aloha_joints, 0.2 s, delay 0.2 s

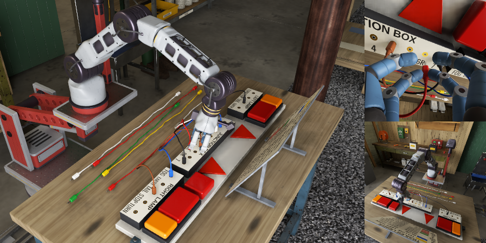R joints 6 45 66 -8 82 61, 933 -100 964, -23 -11 -97, 42 -91 1, 20, tips 18 -18 131, 18 18 131, -18 11 144, -18 -11 144. Torso joints 353. Base. Camera 1449 -960 1807, -45 67 -60, 83 56 1
[0.104, 0.785, 1.154, -0.138, 1.424, 1.068, 0.16, 0.018, -0.018, 0.131, 0.018, 0.018, 0.131, -0.018, 0.011, 0.144, -0.018, -0.011, 0.144, 0.353, 0.000, 0.000, 0.000]

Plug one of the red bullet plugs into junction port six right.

[0.101, 0.803, 1.164, -0.146, 1.405, 1.076, 0.15, 0.018, -0.018, 0.131, 0.018, 0.018, 0.131, -0.018, -0.007, 0.135, -0.018, 0.007, 0.134, 0.353, 0.000, 0.000, 0.000]
